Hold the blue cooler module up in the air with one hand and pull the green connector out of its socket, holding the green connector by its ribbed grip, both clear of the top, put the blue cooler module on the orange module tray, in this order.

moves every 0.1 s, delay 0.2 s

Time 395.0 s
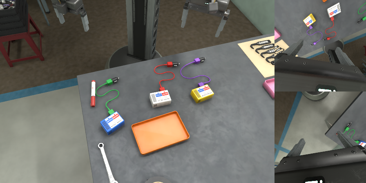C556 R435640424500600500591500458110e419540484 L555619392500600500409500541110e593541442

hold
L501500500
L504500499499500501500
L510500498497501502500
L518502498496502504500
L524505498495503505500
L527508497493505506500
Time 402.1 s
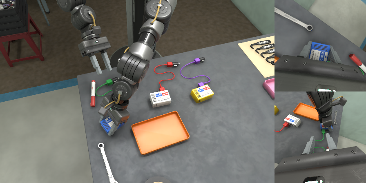C556 R469655374536561429430466437038e401590463 L469688330460587470439500579055e519617408

hold
R504501496500501498500 L502498505498501500500
R507502492499502496500 L506488505495502500500e559519486
R511504487499503495500 L513479502492502500500e557519490
R516506481499505492500 L514469502490503499500
R519507476499507488500 L513462505487504498500
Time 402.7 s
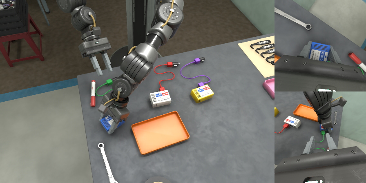C556 R470655372536559428429468438038e402592462 L469687332460586468440503580055e531621405

R519509474499507486500 L513456505486505498500
R518509475499506487500 L513458503487504498500
R514508480499505490500 L511464502491503498500
R509506487499504494500 L507474502495502499500
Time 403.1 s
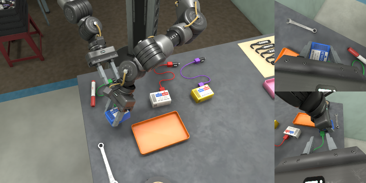C556 R478658363538553424420479444038e409601459 L475672333460580455445518581055e550623403

R503503494499502497500 L503487502
L501495501499500500500
hold
hold
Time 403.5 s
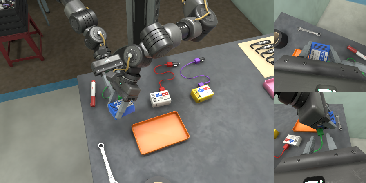C556 R482661357539549422415487449038e416609457 L479661334460576449447527581055e557620403

R504504493
R508508485500501500500
R510510484
R508508486 L500500500
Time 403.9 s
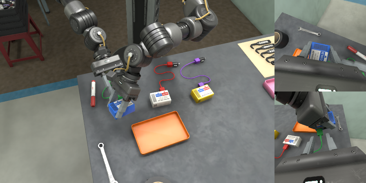C556 R482662355540548422415487449038e417610457 L479661334460576448447527581055e557620403

R505506489
R503504492
hold
hold
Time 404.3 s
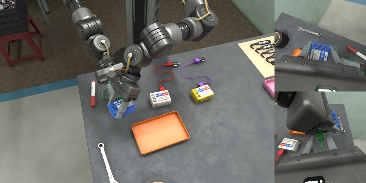C556 R486665349539548422415487449038e428614456 L479661334460576449447527581055e557620403

R500499500
R500499500500500500462
hold
hold
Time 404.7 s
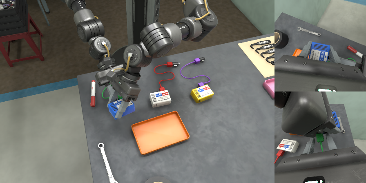C556 R486666348539548422415487450038e430615456 L479661334460576449447527581055e557620403

hold
hold
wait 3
R499501502
R498501504
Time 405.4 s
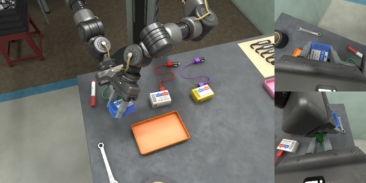C556 R486666348539548422415487450021e430615456 L479661334460576449447527581055e557620403

R496502506
R495502508
R495503510
R494504512
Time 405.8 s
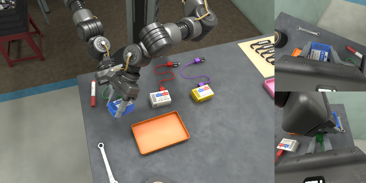C556 R485666349539548421414487450021e428615456 L478661334460576449447526581055e557620403

R492505514
R492503511500500500500
R495502507
hold
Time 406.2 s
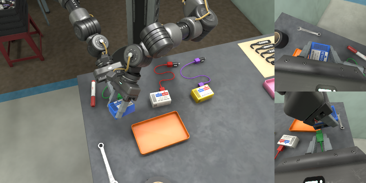C556 R483668354539548421415487450021e421615457 L479661334460576449447527581055e557620403

hold
hold
R497504501501502499500 L509500497502500500500
R493509501503505499500 L519501493504499500500
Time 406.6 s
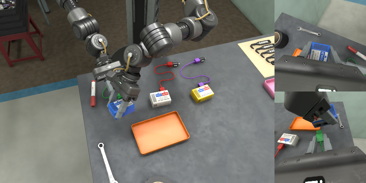C556 R482668355539548421415487450021e419614457 L479661334460576449447527581055e557620403

R489514499505508498500 L534505489507499501500
R489517497506510498500 L544510487509499502500
R487519495506511498500 L549515486510499502500
R489519495506511498500 L547520488510499501500
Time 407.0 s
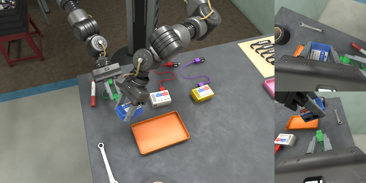C556 R479673354533551421410492457021e419616457 L489662330460579454446520582055e559619403

R490520495506511498500 L544526489510498501500
R491520495505511498500 L540530491510498500500
R494519497504510498500 L530533495508499500500
R495516498503509499500 L518532497507499500500
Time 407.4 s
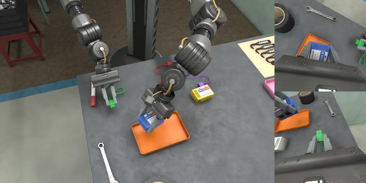C556 R474681352523557421404498471021e424621457 L508672325458584465444507583055e564618403

R497513500 L509527499
R499509500501502500500 L502518500
R500507501 L501512501
R501504501 L500506500
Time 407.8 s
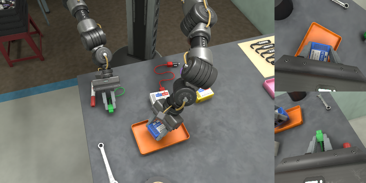C556 R472688351516560422402500480021e431625458 L515685324459587472444500583055e555617402

L500503500
R499500500
hold
R500500500
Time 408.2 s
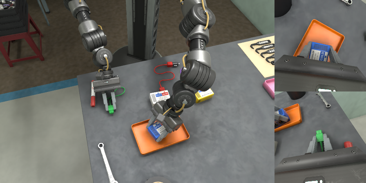C556 R473689351515560422402500481021e432627458 L515687323459587472443500582055e554619402

R500500500500500500519 L500500500500500500516
hold
hold
hold
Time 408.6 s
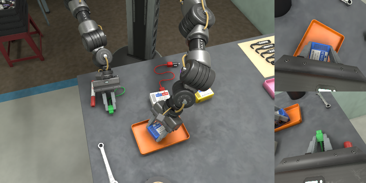C556 R473689351515560422402500481028e432627458 L515687324459587472443500582057e554619402

R499499500 L501499501
R499490503 L503490503
R498480508500500500520 L506480505
R497471514 L510470507
